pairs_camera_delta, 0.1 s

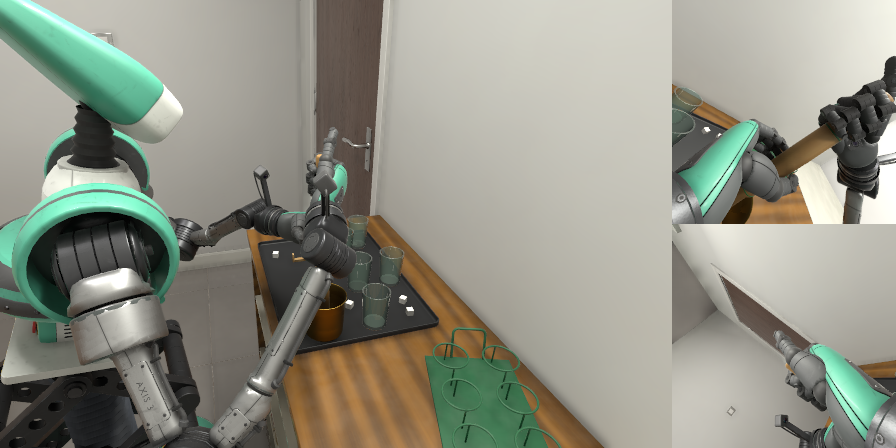R -66 -114 720, -68 -50 54, 73 -46 50, 0, tips 67 95 79, 22 40 68, 6 36 56, -12 33 49, -27 37 68. L -23 34 750, 29 42 -86, -96 11 -27, 33, tips 15 -22 124, 21 -70 126, 4 -71 125, -12 -72 122, -28 -74 109. Base. Camera 1387, 2 -90 -44

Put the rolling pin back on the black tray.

R: position x=+0 y=+0 z=+0 rotation rx=-0.1 ry=+0.0 rz=-0.1 thumb thumb_x=-3 thumb_y=+2 thumb_z=+0 index index_x=+0 index_y=+0 index_z=-3 middle middle_x=+0 middle_y=+1 middle_z=-1 ring ring_x=+0 ring_y=+1 ring_z=-1 little little_x=-1 little_y=+1 little_z=-4 | L: position x=+0 y=+0 z=+0 rotation rx=+0.1 ry=+0.0 rz=+0.0 grip=-9 thumb thumb_x=+0 thumb_y=-4 thumb_z=+0 index index_x=+0 index_y=+6 index_z=+0 middle middle_x=+0 middle_y=+5 middle_z=+0 ring ring_x=+0 ring_y=+5 ring_z=+0 little little_x=+0 little_y=+5 little_z=+0
